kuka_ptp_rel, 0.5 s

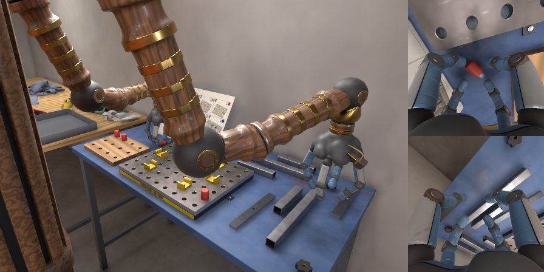R joints 36 13 -11 94 3 -108 -114, 574 -488 1005, 0 0 -100, 0 100 0, 59, tips 0 -40 179, 39 0 179, 0 40 179, -40 0 179. L joints -11 16 30 75 -8 -89 12, 641 346 881, 0 0 -100, -87 -49 0, 61, tips 0 40 179, 42 0 178, 0 -40 178, -41 0 179. Torso joints 653. Base. Camera -163 -663 1454, 69 61 -39, 67 -74 1

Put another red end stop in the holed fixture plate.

R: GRIP(59.6)
L: PTP_REL {A1 -0.88, A2 0.15, A3 -0.80, A4 8.05, A5 0.05, A6 -8.22, A7 0.55}
L: GRIP(61.3)
